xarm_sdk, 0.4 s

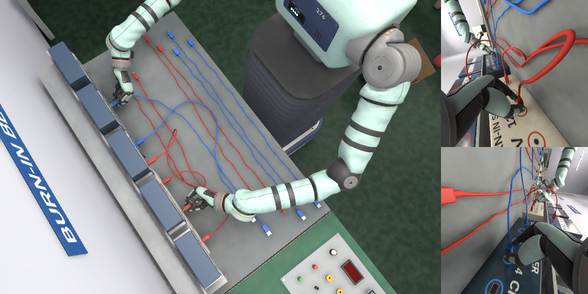R 630 -246 46, 76 5 -65, -7 100 0, 4, tips 13 29 104, 13 52 105, 6 38 53. L 630 191 47, 81 -3 -58, 4 100 0, 1, tips 13 -30 104, 13 -50 106, 6 -38 52. Base. Camera 608 311 1094, -16 -20 -97, -81 58 1
right.set_servo_cartesian([630.4, -245.7, 46.3, 179.7, 49.4, -176.4])
right.set_gripper_position(38)
right.move_thumb(13.4, 28.6, 104.0)
right.move_index(13.0, 51.6, 104.8)
right.move_middle(5.7, 38.1, 52.7)
left.set_servo_cartesian([629.6, 191.3, 46.8, 179.9, 54.4, 177.8])
left.set_gripper_position(12)
left.move_thumb(13.3, -30.3, 104.4)
left.move_index(13.1, -50.1, 105.6)
left.move_middle(5.7, -38.0, 52.2)
base.move(0.0, 0.0, 0.0)

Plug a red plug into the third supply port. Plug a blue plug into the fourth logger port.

right.set_servo_cartesian([640.5, -246.7, 45.8, 179.7, 49.5, -176.5])
right.set_gripper_position(0)
right.move_thumb(15.4, 56.8, 89.9)
right.move_index(18.1, 23.6, 89.8)
right.move_middle(5.7, 37.1, 53.7)
left.set_servo_cartesian([638.3, 193.1, 46.3, 180.0, 54.4, 177.9])
left.set_gripper_position(2)
left.move_thumb(17.6, -60.4, 89.4)
left.move_index(19.2, -19.9, 89.0)
left.move_middle(4.8, -37.8, 52.9)
base.move(0.1, 0.0, 0.0)
